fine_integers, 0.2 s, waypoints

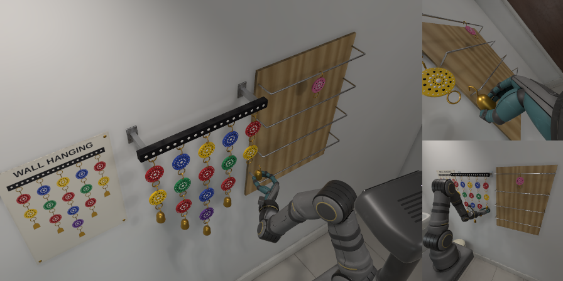R 520 -27 1060, 100 0 -1, 0 -100 0, 25, tips 13 19 104, 18 56 106, 3 58 105. Base. Camera -203 653 2167, 60 -40 -69, -55 -84 1
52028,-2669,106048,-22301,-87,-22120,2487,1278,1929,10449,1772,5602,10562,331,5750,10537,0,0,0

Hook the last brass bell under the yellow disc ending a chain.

52190,-873,106747,-22279,-103,-22121,1006,1348,2518,10351,1754,5160,10466,335,5545,10483,9,-2,1
